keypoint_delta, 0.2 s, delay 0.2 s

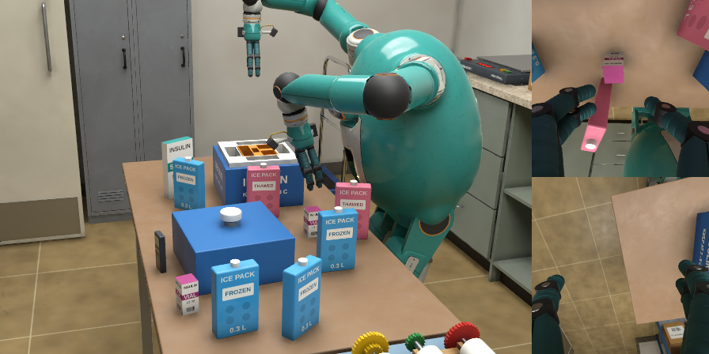R -41 407 2150, 0 100 0, 12 0 -99, 126, tips 0 -75 146, 12 74 147, -12 74 147. L 115 556 1511, 25 97 6, -22 0 98, 55, tips 0 37 145, 12 -36 147, -12 -36 147. Base. Camera 1504, 0 34 94, 100 -1 0

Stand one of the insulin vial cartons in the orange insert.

R500500500499500500499501500 L506548484494500508509500503t500500500i500500500m500500500
